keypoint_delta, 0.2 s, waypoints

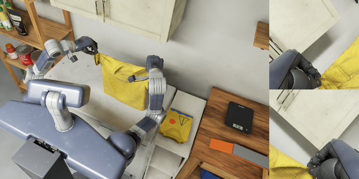R 111 724 740, 1 82 57, 2 -57 82, 0, tips 13 42 124, 22 51 126, 2 49 125, -13 47 121, -27 49 109. L -175 772 889, 40 85 34, -64 53 -56, 0, tips 15 -37 126, 21 -52 126, 5 -52 125, -13 -47 122, -28 -49 109. Base. Camera 1211, 4 77 63, 100 -5 0

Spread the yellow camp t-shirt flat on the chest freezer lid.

R499500501501500498501500498t506532484i497480490m503490495r500501501l500500500 L500499500500500500500500500t504464483i498520491m500508496r500499500l500499500 B500500500
